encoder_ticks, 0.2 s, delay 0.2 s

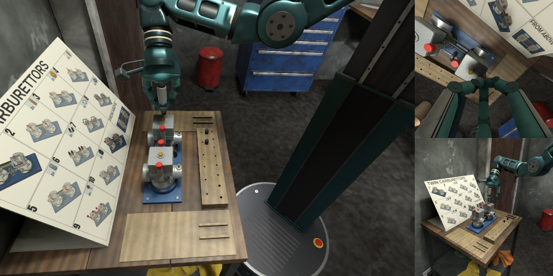R joints 57 38 60 39 -111 77, 393 -363 145, 0 0 -100, -56 -83 0, 0, tips 0 -8 152, 6 3 151, -5 3 151. Torso joints 836. Base. Camera 657 40 520, -52 -46 -72, -72 69 8
2697,2482,2728,2495,788,2923,0,0,-8,152,6,3,151,-5,3,151,836,0,0,2048

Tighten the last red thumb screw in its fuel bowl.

2698,2355,2929,2461,1059,3380,4,0,8,141,-13,-7,136,14,-9,136,835,0,0,2048
